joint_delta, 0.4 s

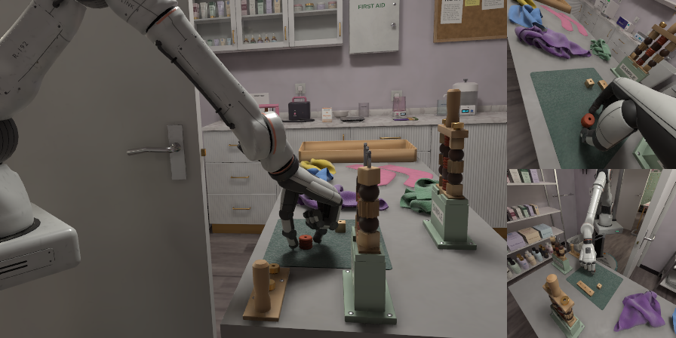R joints 35 35 107 70 21 -91, 629 -278 828, 3 13 -99, 96 -27 -1, 24, tips 21 35 176, 21 99 178, 9 61 105, -14 57 93, -31 55 84. Torso joints 526. Base. Camera -71 -904 1187, 65 74 -20, 74 -67 -5

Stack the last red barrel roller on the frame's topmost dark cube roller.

R499500500504498497492t500507501i500491500m500500500r500500500l501500500 B500500500
